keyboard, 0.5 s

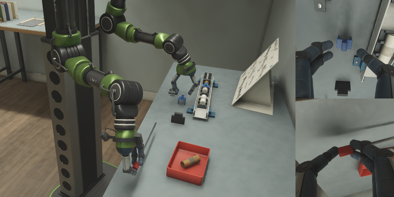R -8 592 665, 24 96 12, 26 -18 95, 20, tips 0 -19 145, 12 18 146, -12 18 146. L 202 600 1214, 0 100 0, 97 0 -26, 45, tips 0 32 145, 12 -30 147, -12 -30 147. Base. Camera 671, 2 47 88, 100 -5 0

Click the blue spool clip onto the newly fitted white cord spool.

R> x15 L> a1 f33
